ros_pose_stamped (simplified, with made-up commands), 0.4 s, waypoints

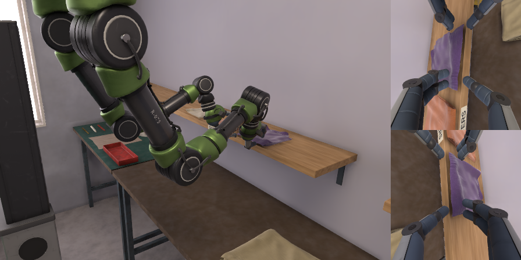R 685 -62 1187, 70 39 -59, 64 0 77, 25, tips 0 -22 146, 12 20 147, -12 20 146. L 684 57 1187, 71 -39 -59, -64 0 -77, 25, tips 0 22 145, 12 -21 146, -12 -20 146. Base. Camera -127 -848 1607, 52 78 -33, 83 -56 0
right_pose: {position: {x: 0.6848, y: -0.0619, z: 1.1870}, orientation: {x: 0.568, y: 0.688, z: 0.421, w: 0.164}}
right_gripper: {position: 0.0246}
right_thumb: {thumb_x: 0.0000, thumb_y: -0.0215, thumb_z: 0.1458}
right_index: {index_x: 0.0115, index_y: 0.0203, index_z: 0.1470}
right_middle: {middle_x: -0.0115, middle_y: 0.0201, middle_z: 0.1465}
left_pose: {position: {x: 0.6843, y: 0.0573, z: 1.1867}, orientation: {x: -0.568, y: 0.688, z: -0.420, w: 0.167}}
left_gripper: {position: 0.0248}
left_thumb: {thumb_x: 0.0000, thumb_y: 0.0216, thumb_z: 0.1452}
left_index: {index_x: 0.0115, index_y: -0.0205, index_z: 0.1461}
left_middle: {middle_x: -0.0115, middle_y: -0.0201, middle_z: 0.1461}
base: {forward: 0.0000, left: 0.0000, turn_left: 0.000}

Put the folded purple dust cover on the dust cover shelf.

right_pose: {position: {x: 0.7153, y: -0.0764, z: 1.2365}, orientation: {x: 0.552, y: 0.681, z: 0.443, w: 0.189}}
right_gripper: {position: 0.0248}
right_thumb: {thumb_x: 0.0000, thumb_y: -0.0214, thumb_z: 0.1458}
right_index: {index_x: 0.0115, index_y: 0.0202, index_z: 0.1470}
right_middle: {middle_x: -0.0115, middle_y: 0.0196, middle_z: 0.1463}
left_pose: {position: {x: 0.7144, y: 0.0427, z: 1.2366}, orientation: {x: -0.551, y: 0.682, z: -0.441, w: 0.193}}
left_thumb: {thumb_x: 0.0000, thumb_y: 0.0217, thumb_z: 0.1451}
left_index: {index_x: 0.0115, index_y: -0.0210, index_z: 0.1461}
left_middle: {middle_x: -0.0115, middle_y: -0.0202, middle_z: 0.1461}
base: {forward: 0.0000, left: -0.0001, turn_left: 0.000}
